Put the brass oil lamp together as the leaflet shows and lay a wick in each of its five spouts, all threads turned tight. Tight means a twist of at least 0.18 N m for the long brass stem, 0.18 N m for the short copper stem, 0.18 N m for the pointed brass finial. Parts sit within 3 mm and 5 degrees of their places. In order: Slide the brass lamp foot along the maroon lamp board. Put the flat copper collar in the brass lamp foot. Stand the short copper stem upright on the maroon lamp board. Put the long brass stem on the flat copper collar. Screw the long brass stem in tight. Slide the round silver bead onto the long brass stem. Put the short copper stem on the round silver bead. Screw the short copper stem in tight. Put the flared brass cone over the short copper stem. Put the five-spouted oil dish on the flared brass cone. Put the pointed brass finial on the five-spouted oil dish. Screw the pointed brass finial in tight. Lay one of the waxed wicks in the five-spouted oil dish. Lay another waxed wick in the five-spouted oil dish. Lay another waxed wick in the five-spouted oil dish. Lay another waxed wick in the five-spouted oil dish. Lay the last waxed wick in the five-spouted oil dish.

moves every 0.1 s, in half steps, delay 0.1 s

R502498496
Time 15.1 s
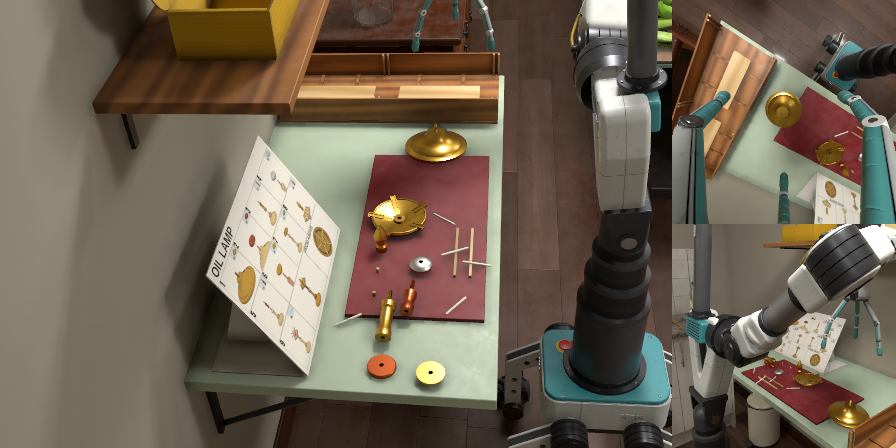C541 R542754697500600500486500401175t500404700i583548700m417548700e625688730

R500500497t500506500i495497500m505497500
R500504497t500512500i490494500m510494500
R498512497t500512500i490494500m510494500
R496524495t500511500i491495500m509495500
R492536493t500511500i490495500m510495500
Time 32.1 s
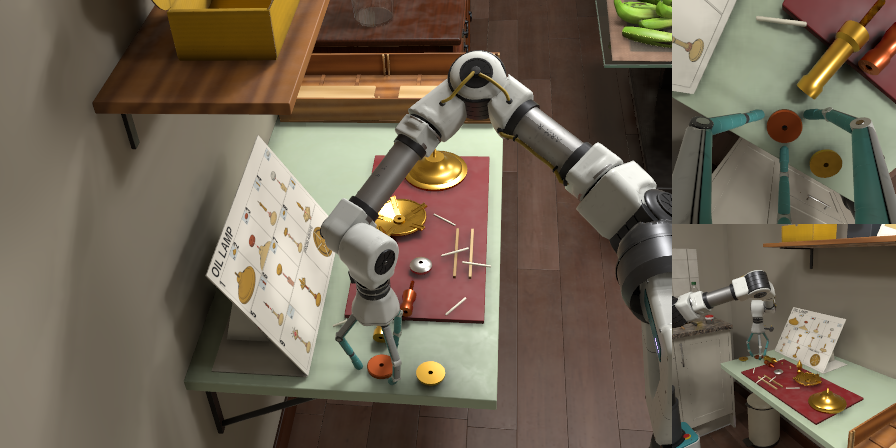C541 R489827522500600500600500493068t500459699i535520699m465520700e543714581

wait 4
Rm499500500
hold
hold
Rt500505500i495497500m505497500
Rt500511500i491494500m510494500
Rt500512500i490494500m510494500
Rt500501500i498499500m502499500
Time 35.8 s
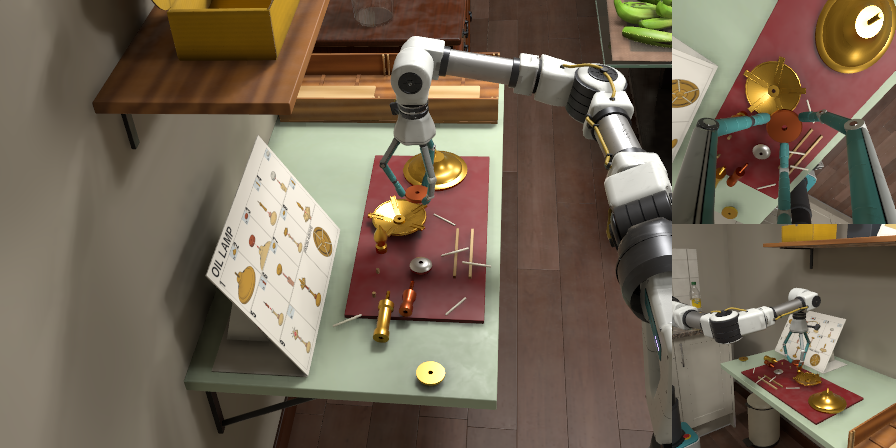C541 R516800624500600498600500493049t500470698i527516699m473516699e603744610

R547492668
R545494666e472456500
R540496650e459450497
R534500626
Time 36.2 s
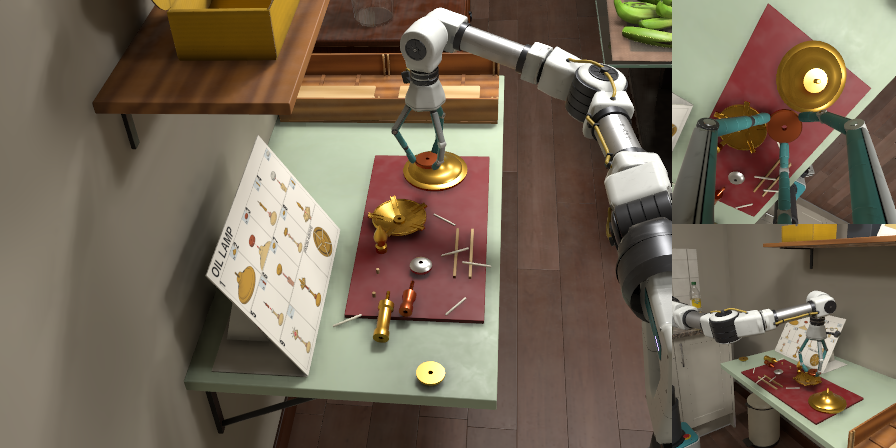C541 R524800653500600498600500493049t500469698i527516699m473516699e600739609

R522510585
R512518544
R505514516
hold
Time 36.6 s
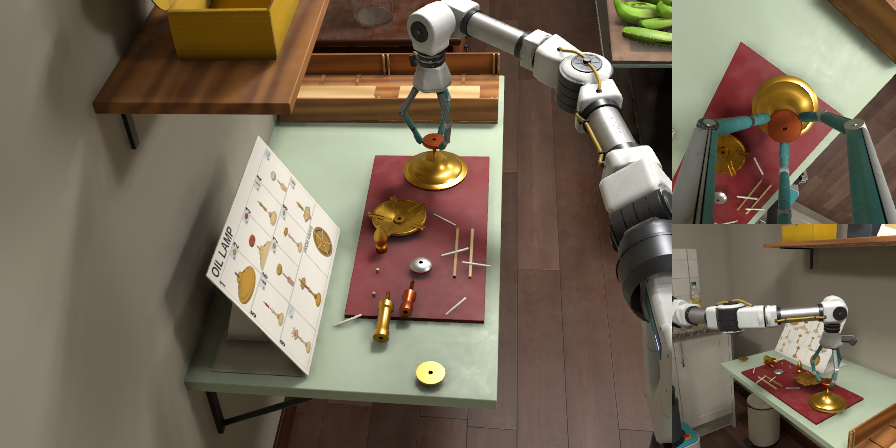C541 R527804668500600499600500493049t500469698i527516699m473516699e596736609

hold
hold
hold
R505496493
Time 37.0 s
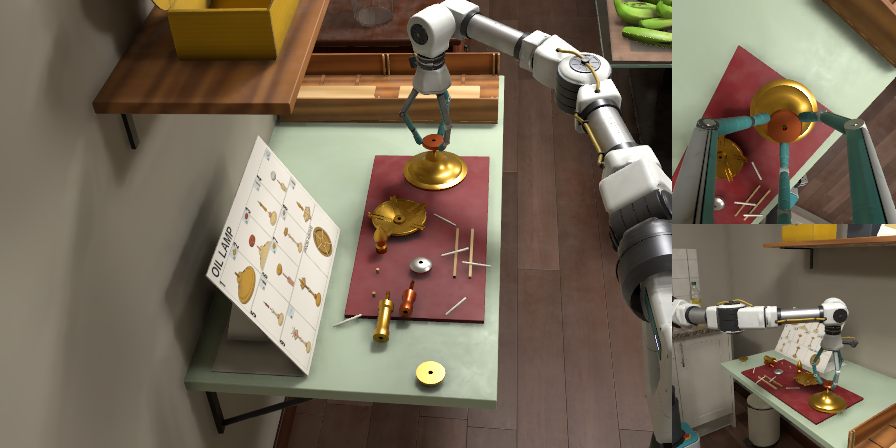C541 R527804669500600500600500493049t500469698i527516699m473516699e596736609

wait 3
Ri479489494m520489494
R508494491
R507492489
hold
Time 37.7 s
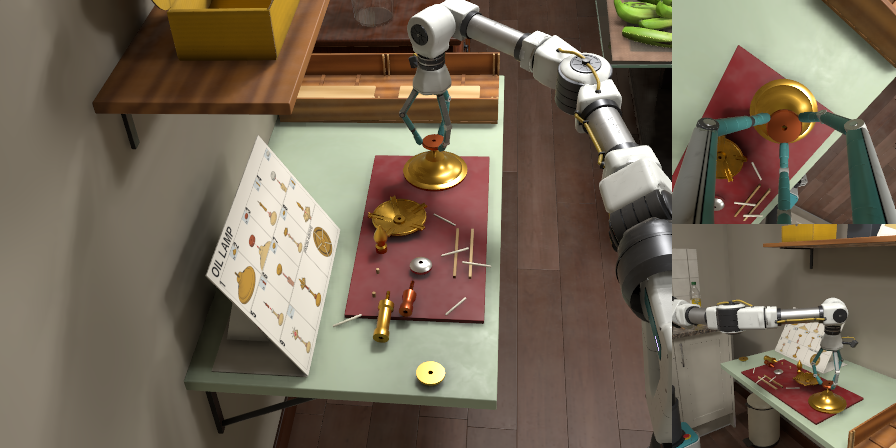C541 R527804668500600500600500492049t500470698i527516699m473516699e596737609

hold
R505494493
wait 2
R504500492
R504508489
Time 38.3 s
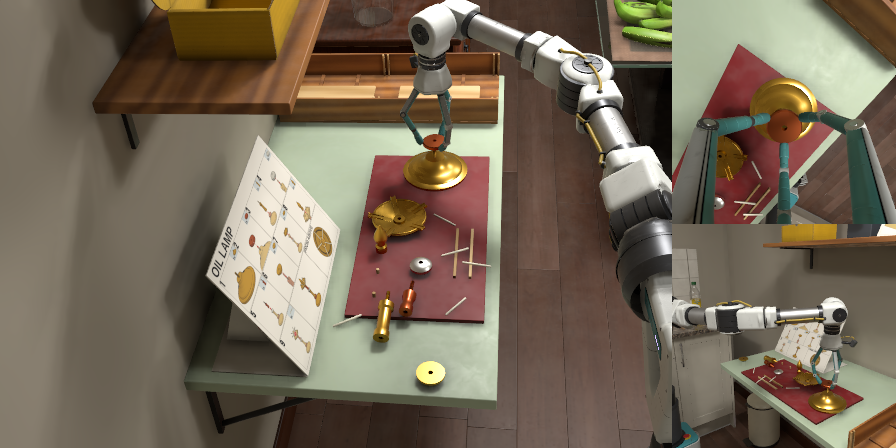C541 R527804668500600500600500493049t500470698i527516699m473516699e597737609

R504516489
R505518491
R505520493
R505522493
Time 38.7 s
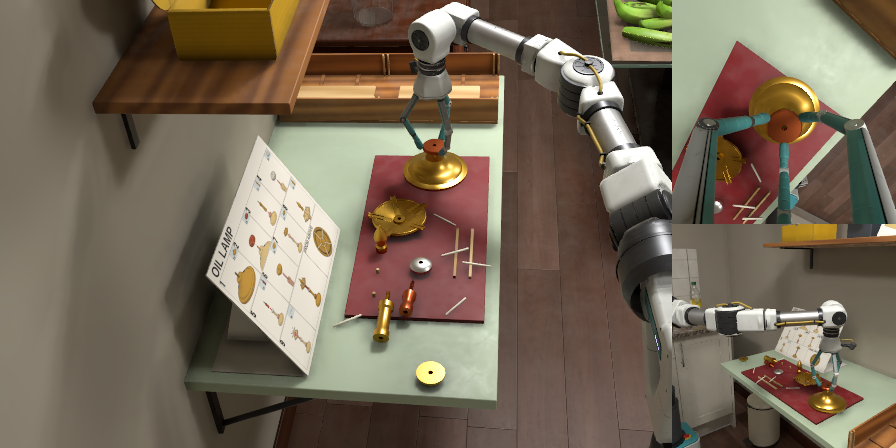C541 R527808667500600500600500493049t500470698i527516699m473516699e597738609

R505524493
R505522493
R505514493
hold
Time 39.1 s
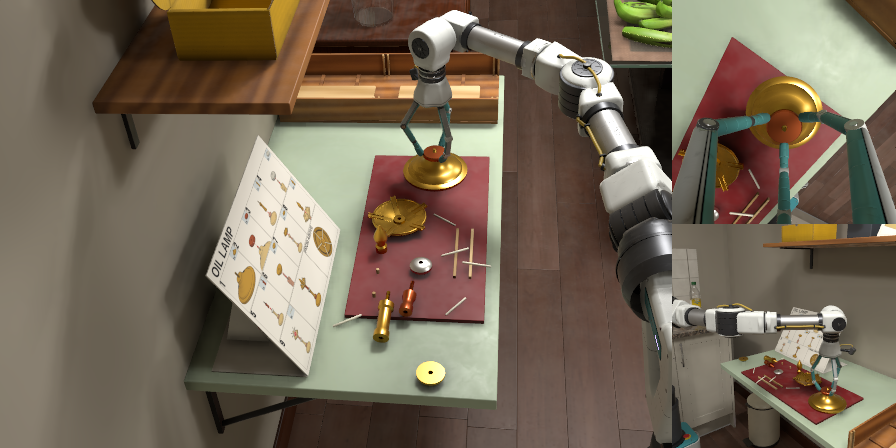C541 R527812667500600500600500493049t500470698i527516699m473516699e597739609

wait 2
R505496493t500509498i485492496m515493496
Rt500503499i496498499m504498499
Rt500499500i501500500m499500500
Rt500499500i501501500m499501500
Rt500498500i501501500m498501500
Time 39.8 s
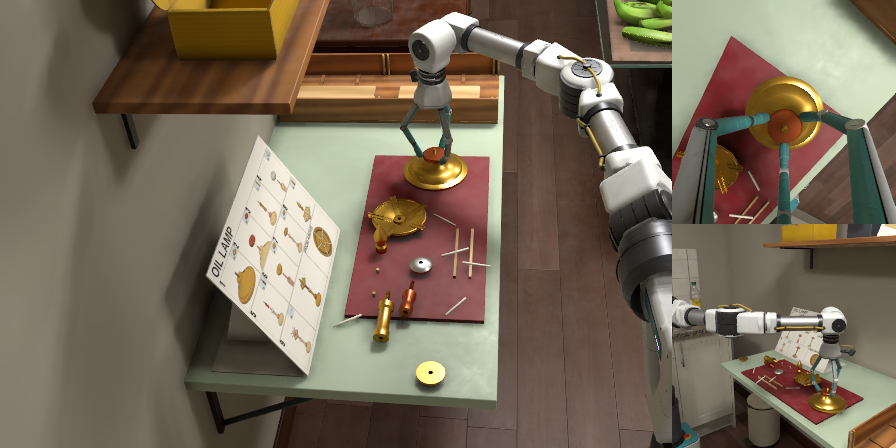C541 R527813667500600500600500493055t500467699i530517699m471517699e597739609

Rt500498500i502501500m498501500
Rt500494500i504503500m495503500
Ri504502500
Rt500496501
hold
R506494495
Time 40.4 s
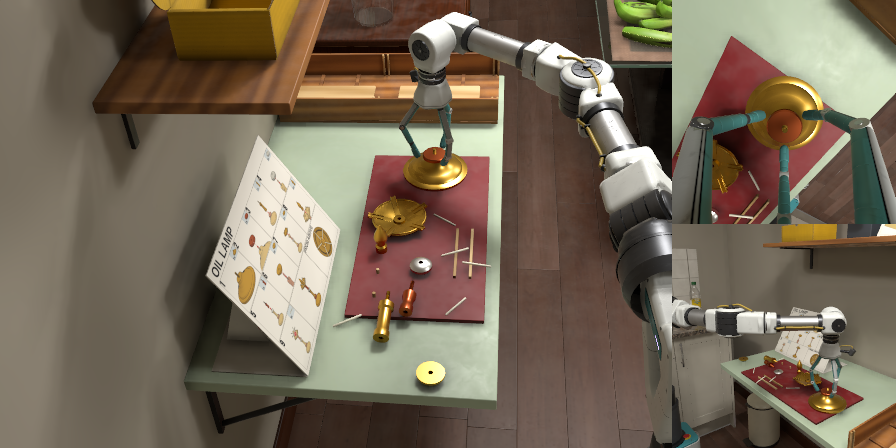C541 R527813667500600500600500493065t500461699i533519699m466520699e597739609

R506482495
R505470493
R503460495
R503462495
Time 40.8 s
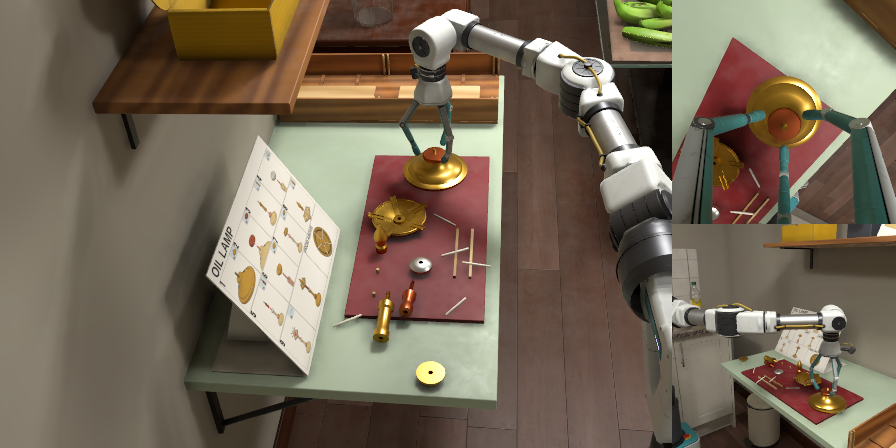C541 R527809667500600500600500493065t500461699i533519699m466520699e597738609

R505474493
hold
R505492493
hold
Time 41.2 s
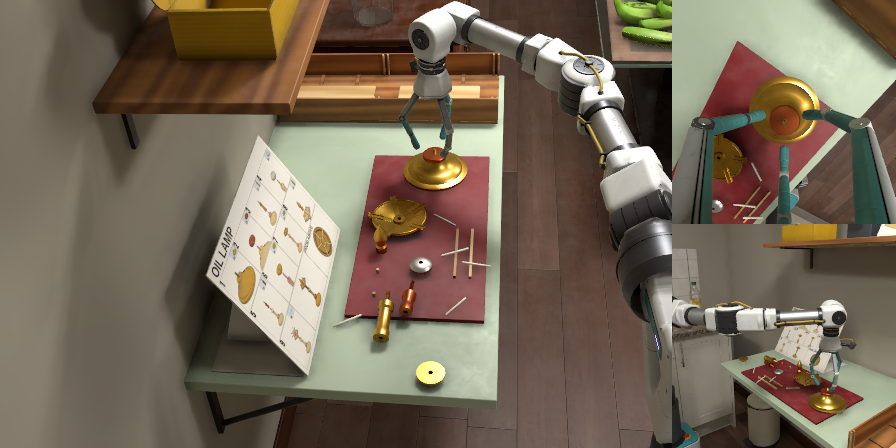C541 R527806667500600500600500493065t500461699i533519699m466520699e597738609

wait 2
Rt500499500
R503494485500496500500t500494500i506503500m494503500
R500490472500492500500t500493500
R494482448500482500500t500495500i505503500
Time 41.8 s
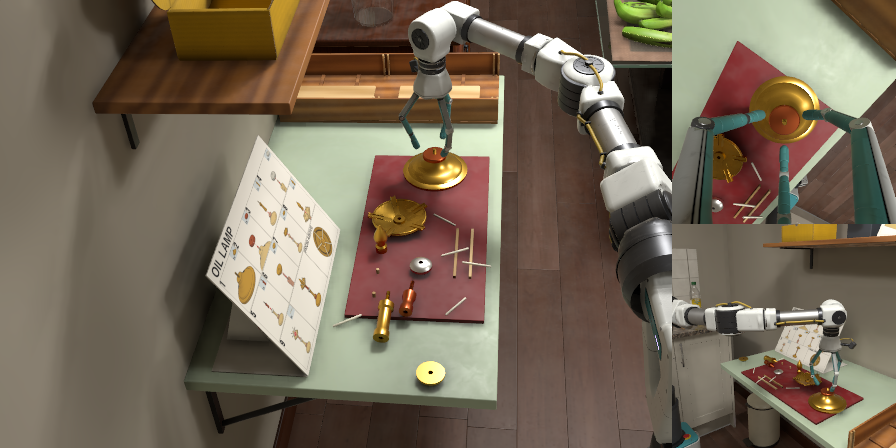C541 R527806666500600500600500494071t500458700i536521699m464521699e598738609

R490474423500474500500
R484464393500462500500
R478458369500452500500
R477456355500446500500
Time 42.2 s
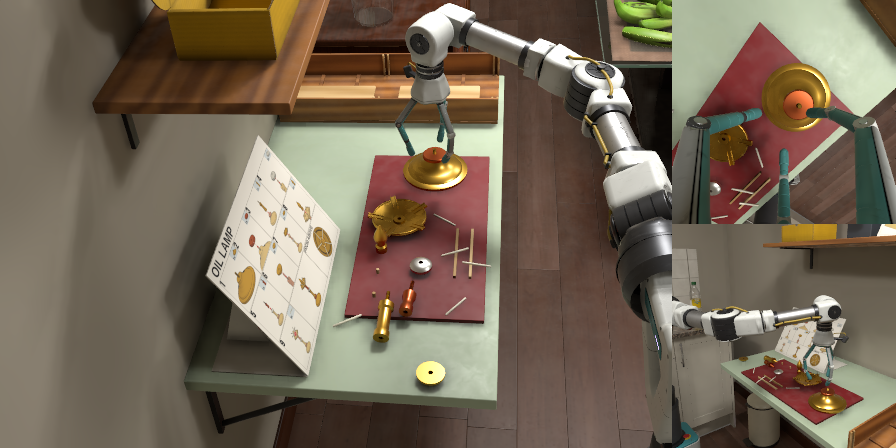C541 R524801653500600501599500511078t500455699i539523699m461523699e603744610

R474458349499444498500
R473466345499442498500
R472474343499442498500
R471486342497440500500
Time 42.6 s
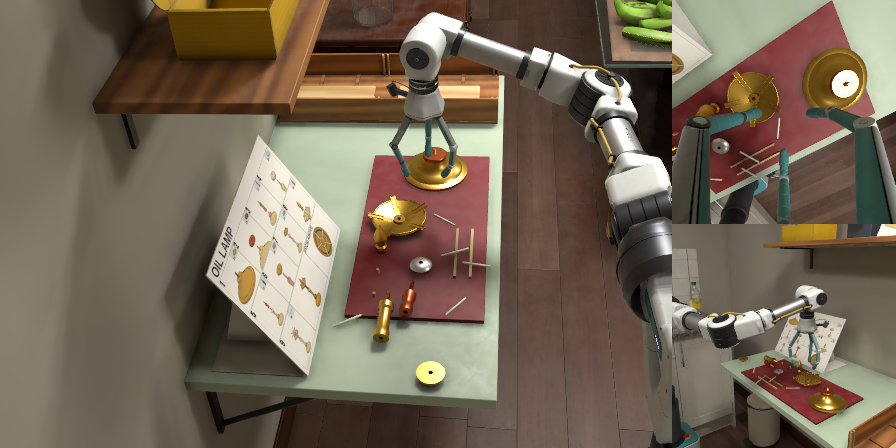C541 R519795627500600502590499543078t500455699i539523699m461523699e604745610

R471494342497440500500
R471508342496440498500e474458500
R471520344497442500500e463454496
R471534344497442500500e457454494
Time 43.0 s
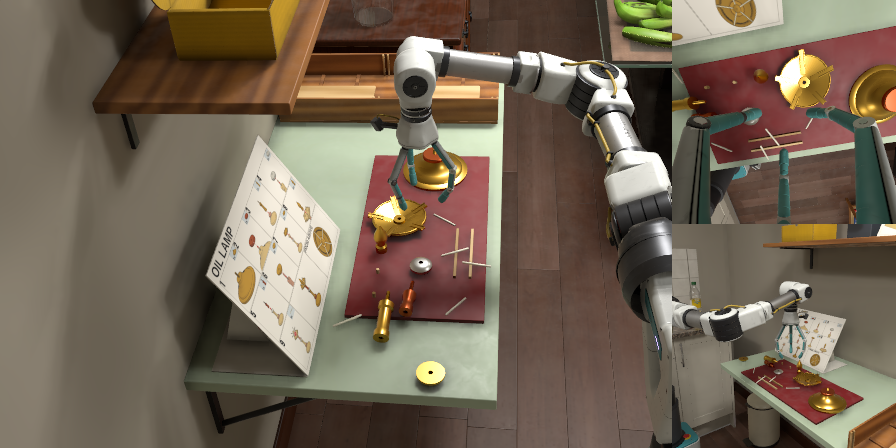C541 R514795601500600502569498572078t500455699i539523699m461522699e600738609

R470542347497442500500
R471548352496444501500
R472550359496448501500
R478556382496456501500
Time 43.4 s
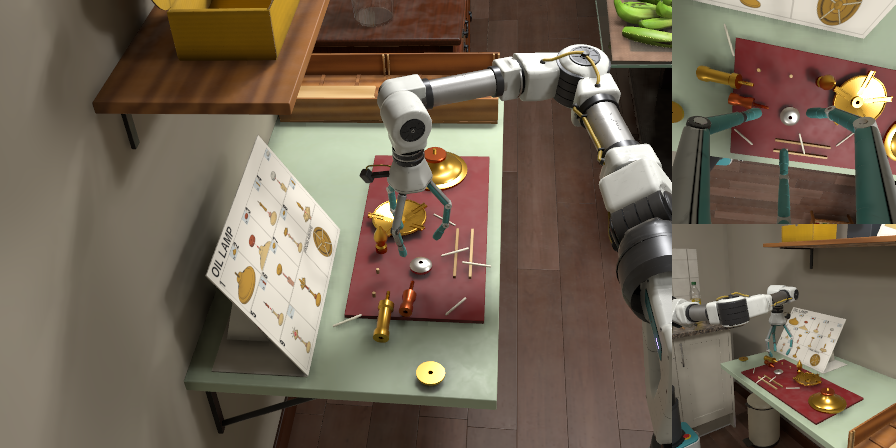C541 R508802575500600502541498591078t500455699i539523699m461523699e589727607

R485560410497466500500
R490556446497480500500
R496544473
R500524490
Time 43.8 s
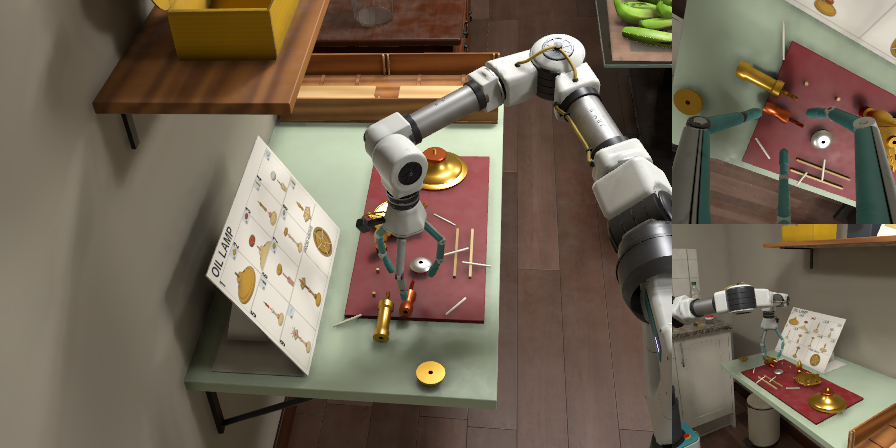C541 R505812561501600501522499597078t500455699i539523699m461523699e580722604

hold
hold
hold
hold
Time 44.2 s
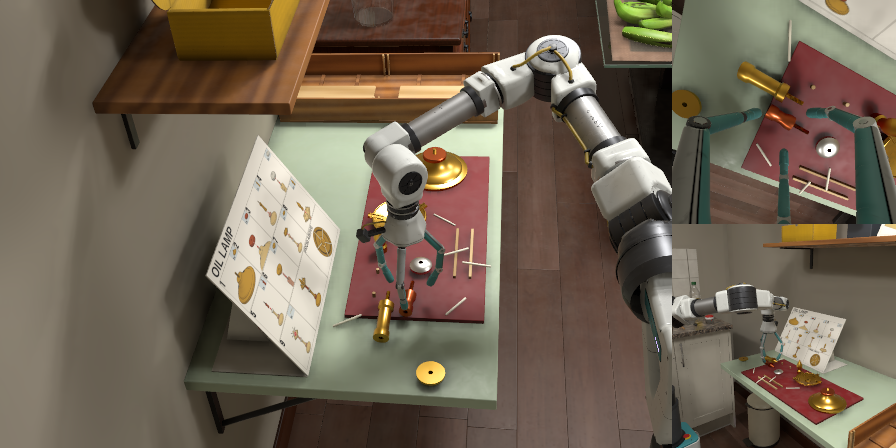C541 R505815560500600500522500598078t500455699i539523699m461523699e580723604

hold
R502498499
R498498501
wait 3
R502500499
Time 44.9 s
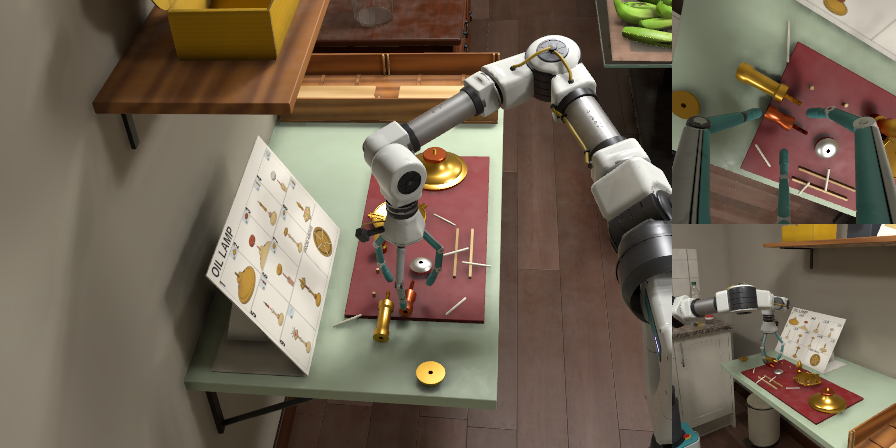C541 R505815560500600500522500597078t500455699i539523699m461523699e580723604

R502506499
R502514499e501516504
R503526500
R503536500
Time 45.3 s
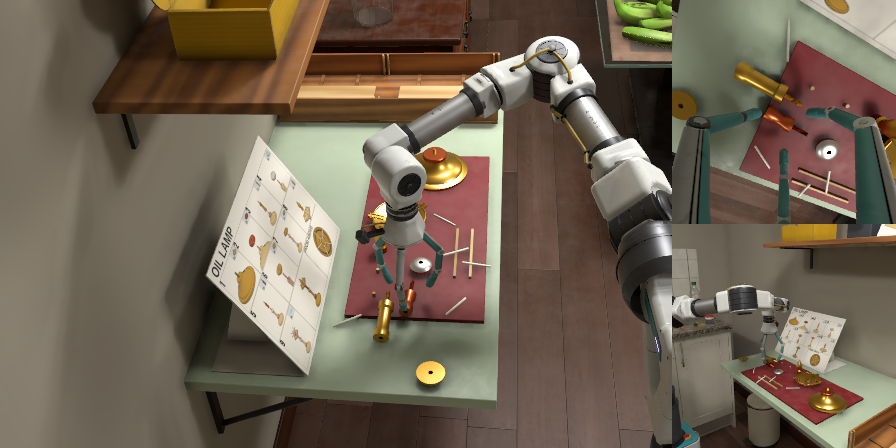C541 R505817561500600500522500598078t500455699i539523699m461523699e579724604

R502534499
R502526499
R502514499
hold
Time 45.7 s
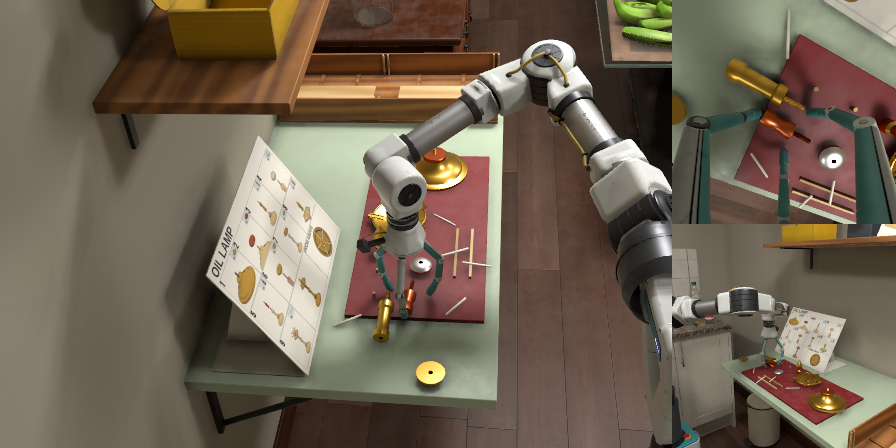C541 R505823561500600500522500598078t500455699i539523699m461523699e578725604

hold
hold
Ri490494500m510494500
Ri492495501m508495501
Ri492495501m508495501
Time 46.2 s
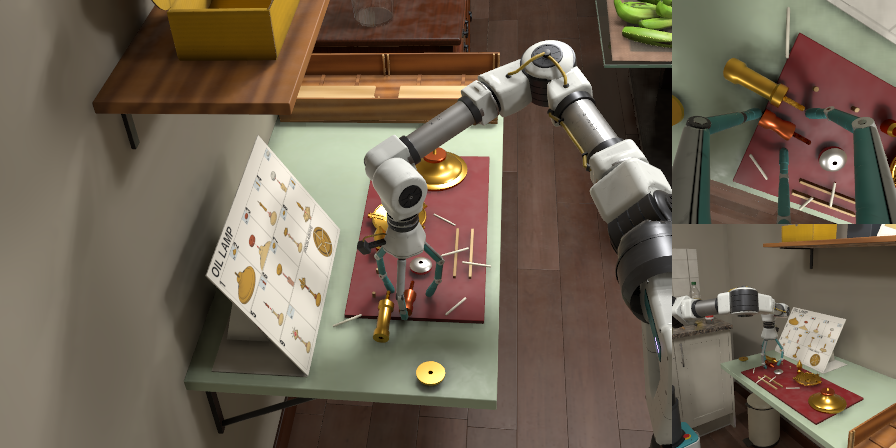C541 R505823561500600500522500597067t500455699i532519699m467519699e578725604

Ri492495501m508496501
Ri491495500m509495500
Ri490495500m509495500
Ri490495500m509495500
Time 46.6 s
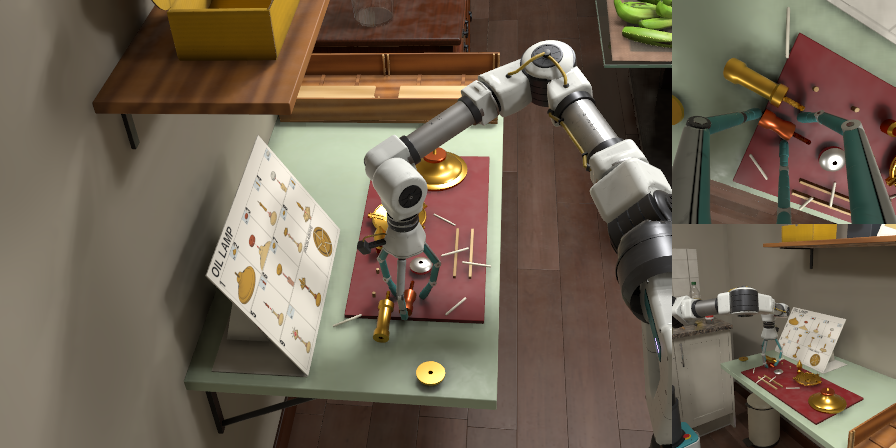C541 R505823561500600500522500597053t500455699i523513700m477513700e578725604

Ri490495499m509495499
Rm507496499
Ri493496498m511494498
R502496496i490494498
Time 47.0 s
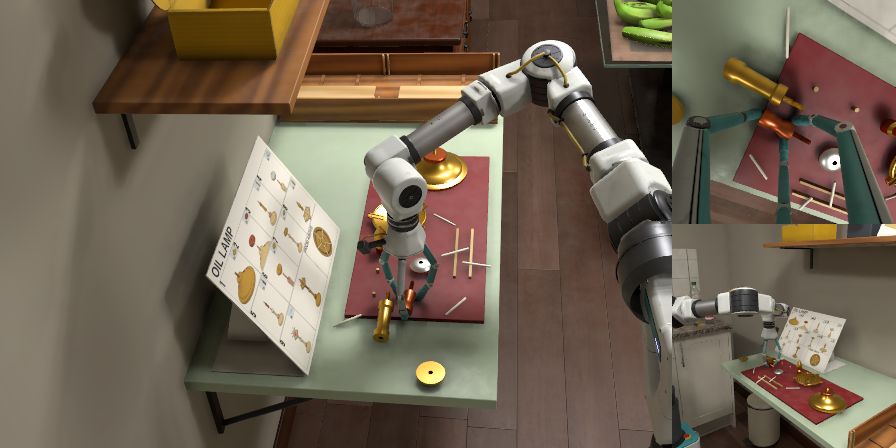C541 R505823561500600500522500597044t500455699i517509700m482510700e578725604

Ri488494497m512495497
Ri486495496m514496496
Ri483497495m516497495
Ri482499495m518499495
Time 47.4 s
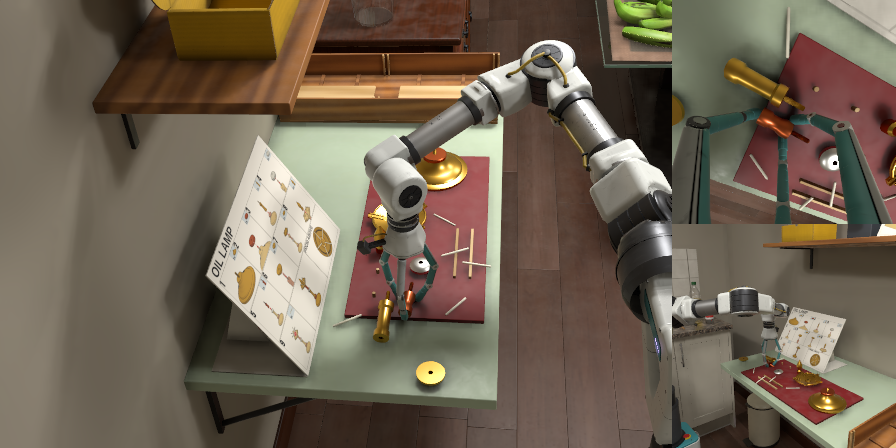C541 R505823561500600500522500597042t500454700i517507700m483507700e578725604

R500490497
R500478497
R502460496
R502444493
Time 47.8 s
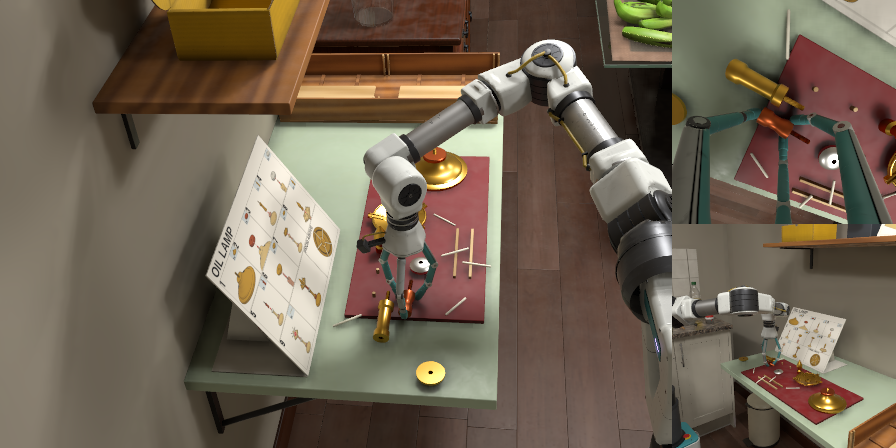C541 R505821561500600500522500597043t500454700i517508701m483509701e579725604

R501438492
R499442493
R501458494
hold
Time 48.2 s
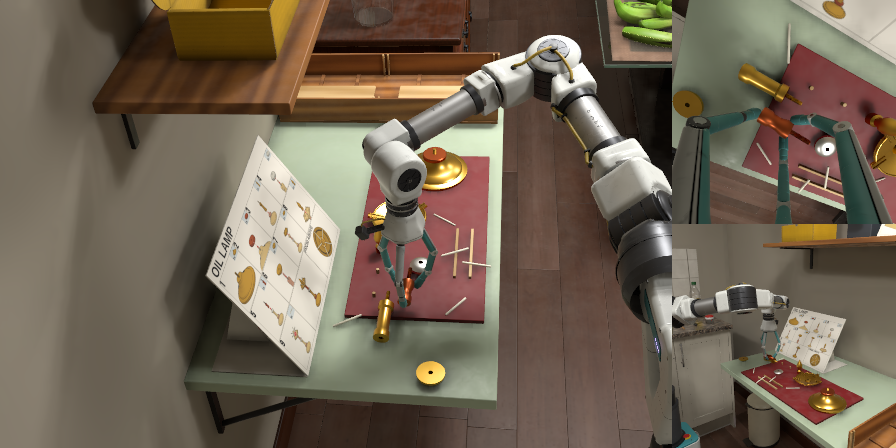C541 R504811560500600500522500597043t500454700i517508701m483509701e580722604

hold
hold
hold
Rt500511501i493500498m506498498
Ri490499497m509498497
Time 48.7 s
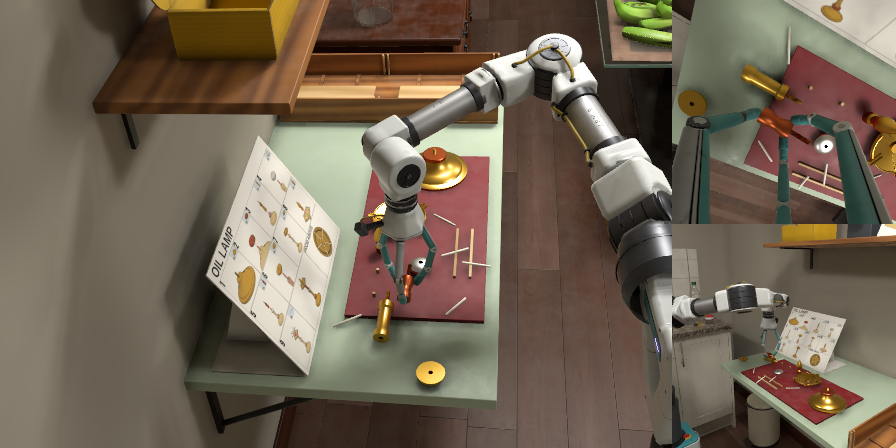C541 R504811560500600500522500597042t500455700i517508701m483509701e580722604

Ri488499496m512497496
Ri486496495m515494495
Rt500506499i485494495
Ri486493495m514492495
